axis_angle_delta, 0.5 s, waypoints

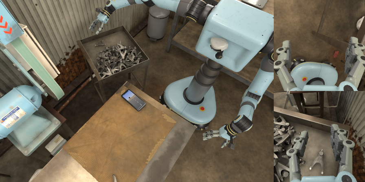R 322 -859 108, 88 -3 -48, -3 -100 0, 48. L 490 247 1, 38 -18 -91, 26 -92 29, 104. Camera 1019 20 1067, -43 -28 -86, -60 80 4

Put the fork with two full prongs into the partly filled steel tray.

right position: -0.1 0.1 1.1; rotation: 0.13 -0.64 0.76 2.1
left position: 0.0 0.0 0.0
